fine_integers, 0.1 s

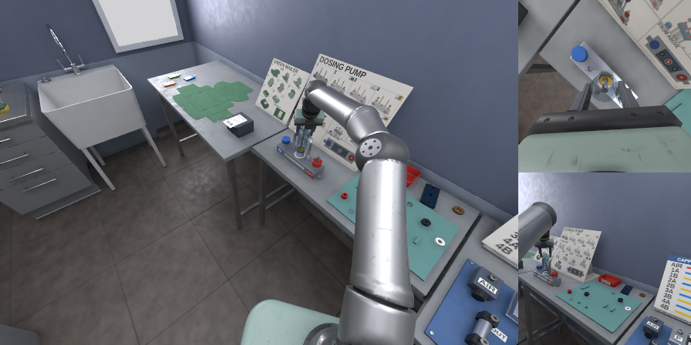R 778 161 173, 27 5 -96, 21 -98 0, 49. Base. Camera 9 169 729, 65 17 -74, 25 -97 0
77768,16101,17314,-30697,-3272,-4271,4920,0,0,0

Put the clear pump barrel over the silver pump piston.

77662,16074,16911,-30666,-3268,-4403,4433,1,5,5
